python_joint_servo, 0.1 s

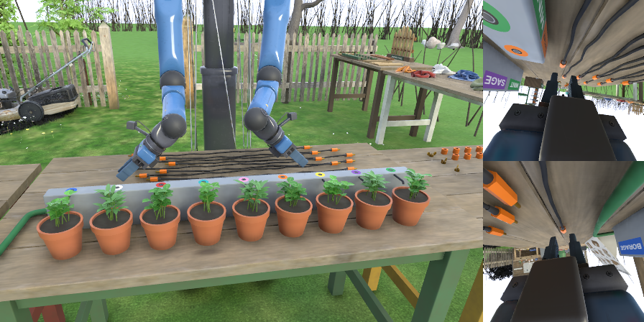R joints 0 15 70 -48 -87 -86, 518 -382 55, -1 -74 -67, 100 0 0, 24. L joints -22 22 62 -44 -102 -69, 523 200 66, -1 74 -68, -100 -2 -1, 24. Torso joints 749. Base. Camera 1506 -200 518, -90 18 -40, 18 98 2
right.servo_j([0.001, 0.254, 1.222, -0.841, -1.513, -1.501])
right.gripper.move(0.024)
left.servo_j([-0.385, 0.378, 1.080, -0.769, -1.778, -1.204])
left.gripper.move(0.024)
torso.move(0.749)
base.move(0.000, 0.000, 0.000)

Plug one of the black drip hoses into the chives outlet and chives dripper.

right.servo_j([0.001, 0.258, 1.198, -0.841, -1.499, -1.484])
left.servo_j([-0.395, 0.391, 1.007, -0.772, -1.730, -1.183])
